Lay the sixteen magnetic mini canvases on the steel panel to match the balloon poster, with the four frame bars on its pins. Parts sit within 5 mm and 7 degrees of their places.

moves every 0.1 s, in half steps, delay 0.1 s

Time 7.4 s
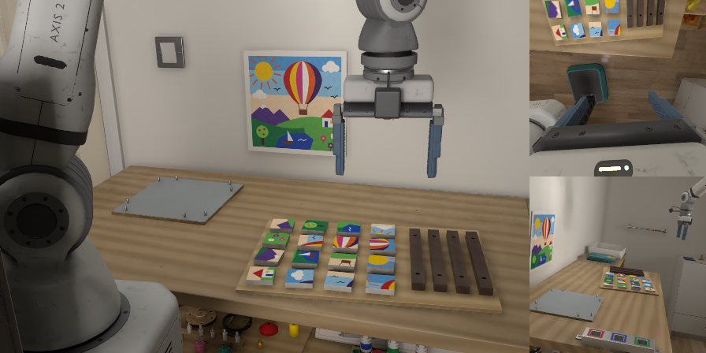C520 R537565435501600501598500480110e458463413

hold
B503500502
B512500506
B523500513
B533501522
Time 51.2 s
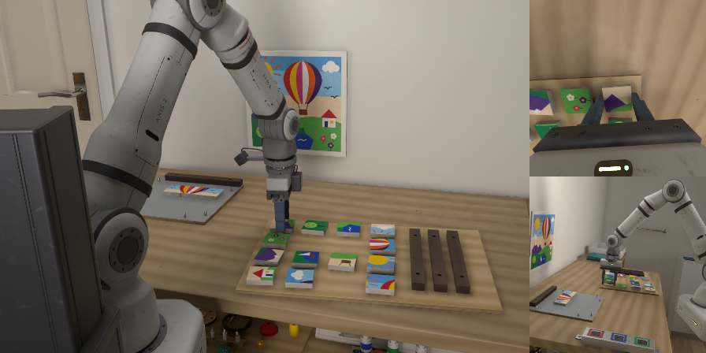C520 R504633544500600501518499598048e468508489

R500498500
R500484500
R499470501500502500494
R488468508500508500500
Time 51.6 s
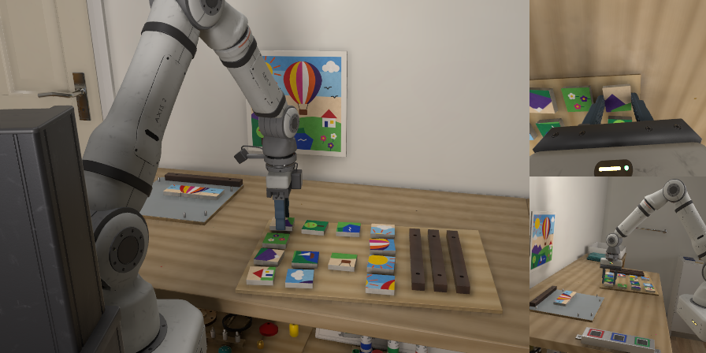C520 R504631544500600501518499598047e468508488

R475476517500516500500
R456482529500530500500
R439484540499542501500
R423486552499554501500
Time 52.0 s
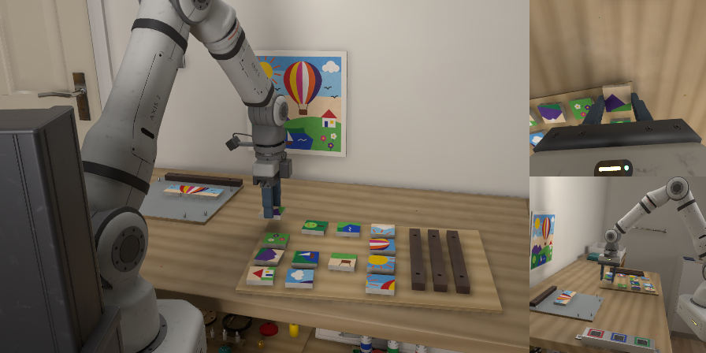C520 R496626548500600501535499594047e464506487

R411488560501562501500
R405492562501564501500
R405494562500566500500
R405498562500566500500
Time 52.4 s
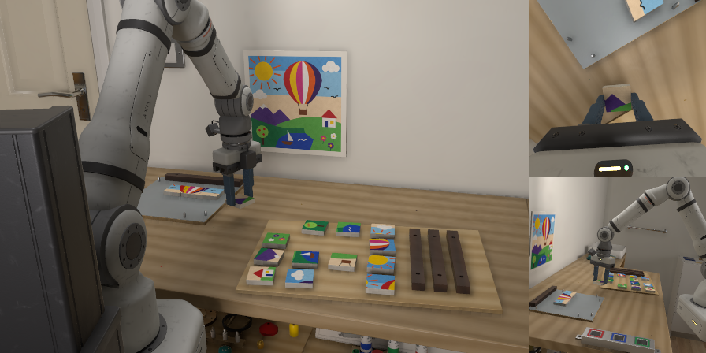C520 R474624563500600500577500564047e453507494

R405500562501566501500
R405502562501566501500
R407504564501566501500
R407506564501566501500
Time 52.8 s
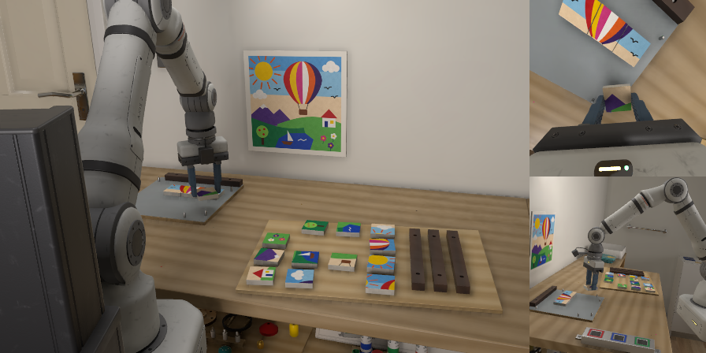C520 R456624575500600500597500526047e446510500

R407508561501564501500
R417510554500558500500
R431510547500550500500
R452508533501536501500
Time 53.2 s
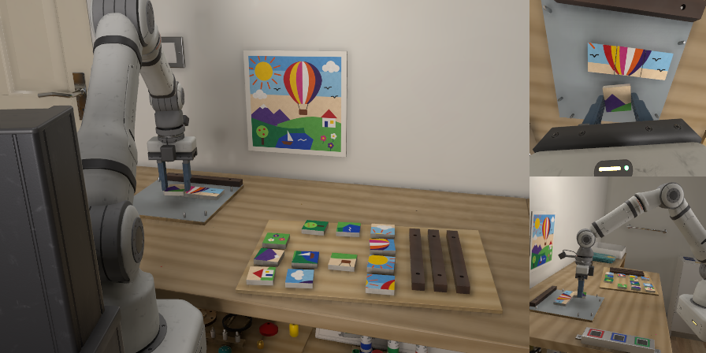C520 R437626587500600500598500481047e437516508

R468506521501524501500
R483504511
R494502503500504500500
hold
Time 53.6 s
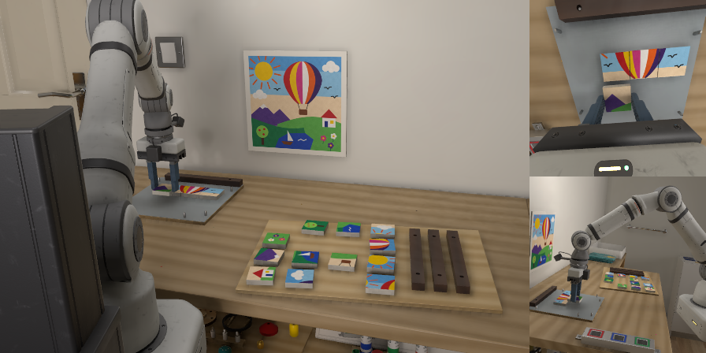C520 R431627591499600501594501466047e433520512

hold
R501508501
R503518503
R503524503
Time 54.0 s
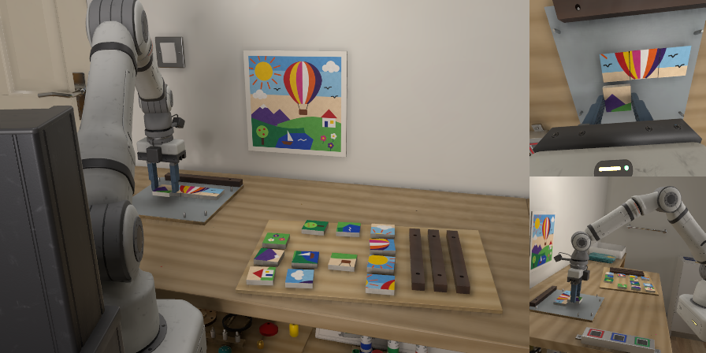C520 R431629591499600501594501466047e433521512

R501520501
R500514500
R500510500
R500506500
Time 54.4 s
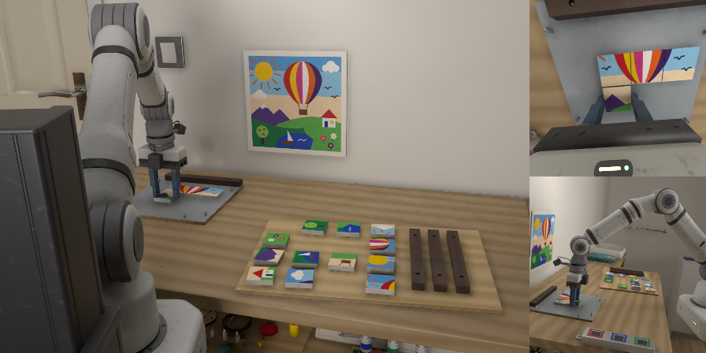C520 R431633592499600500594501466047e434523514

hold
hold
R500502500500500500510
R500502500500500500508
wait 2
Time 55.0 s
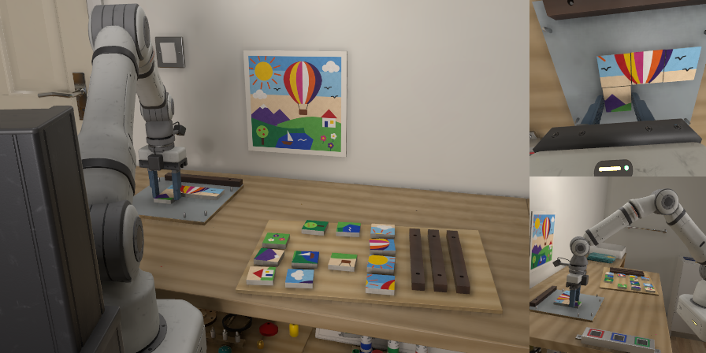C520 R431633592499600500594501466055e433523515

R501490499
R501476499
R507470496500502500500
R522474491500506500500
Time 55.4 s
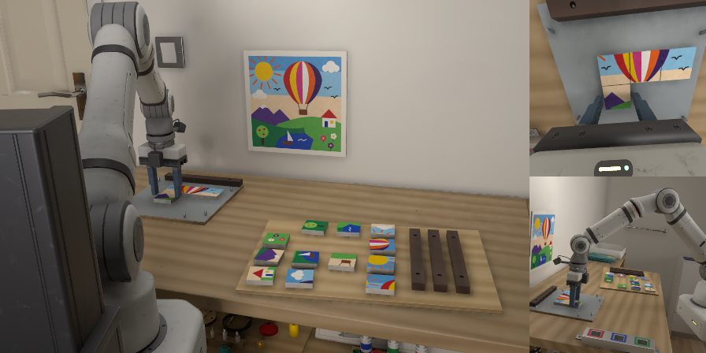C520 R431630592499600500594501466055e434522514

R543482479500514500500
R564486469500522500500
R584488458500528500500
R603488449500534500500
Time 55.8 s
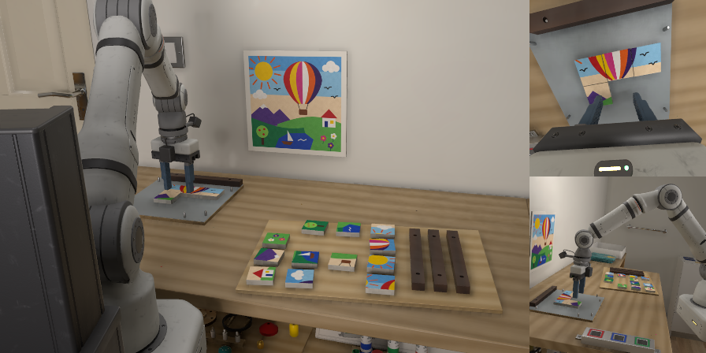C520 R442627587499600501589501454055e438518510

R613490445500536500500
R614492444500538500500
R614494444500538500500
R616494443499538499500
